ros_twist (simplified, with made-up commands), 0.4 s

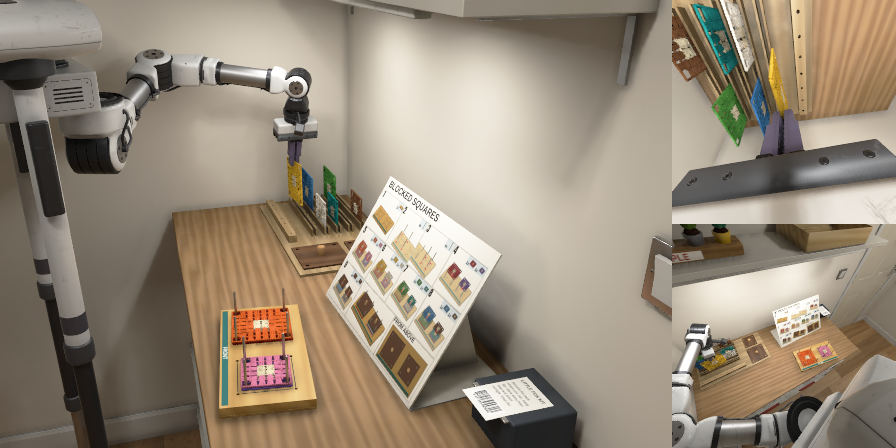R 777 128 182, 3 20 -98, -99 17 1, 4. Base. Camera -34 -1385 702, 49 78 -38, 85 -53 0

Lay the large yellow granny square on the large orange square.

twist: {linear: {x: -0.162, y: -0.252, z: -0.029}, angular: {x: -0.54, y: 0.44, z: 0.58}}
gripper: {position: 0.000}
cmd_vel: {linear: {x: 0.000, y: 0.000}, angular: {z: 0.000}}
